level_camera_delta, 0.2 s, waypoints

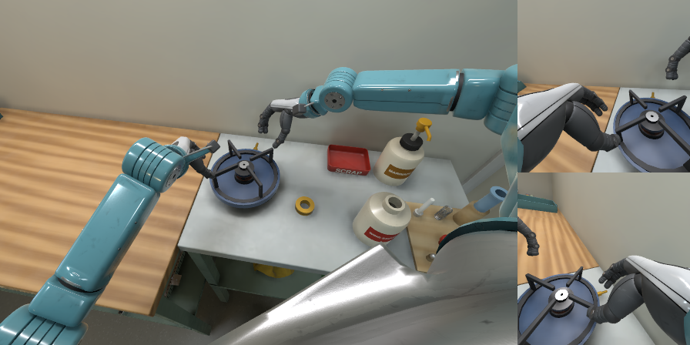R 30 447 475, -37 91 -20, -48 0 88, 50, tips 15 14 124, 23 79 125, 6 79 125. L -134 452 375, 37 90 22, 52 0 -85, 51, tips 15 -14 124, 21 -80 125, 4 -80 126. Base. Head -28 52. Camera 607, 0 79 61, 100 0 0

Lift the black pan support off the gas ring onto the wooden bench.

R504506502501497498501t500500500i500500500m500500500 L512502511499502500501t500500500i500500500m500501500 B500500500
